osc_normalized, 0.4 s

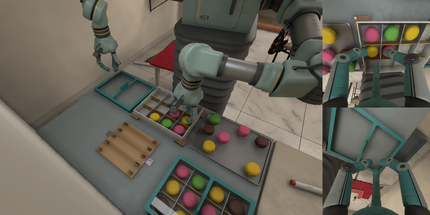R 319 -386 119, 0 0 -100, -23 -97 0, 21, tips 0 -19 147, 16 9 146, -16 9 147. L 414 -7 80, -5 -6 -100, 32 -95 5, 48, tips 0 32 147, 27 -16 147, -28 -16 146. Base. Camera 801 77 553, -60 -28 -75, -40 92 -2

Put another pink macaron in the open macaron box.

[0.000, 0.000, 0.000, 0.000, 0.000, 0.000, 0.70, 0.000, 0.000, 0.000, 0.000, 0.000, 0.000, 0.000, 0.000, 0.000, 0.037, 0.590, 0.002, 0.050, -0.052, -0.004, 0.33, 0.000, 0.000, 0.000, 0.000, 0.000, 0.000, 0.000, 0.000, 0.000, 0.000, 0.000, 0.000]
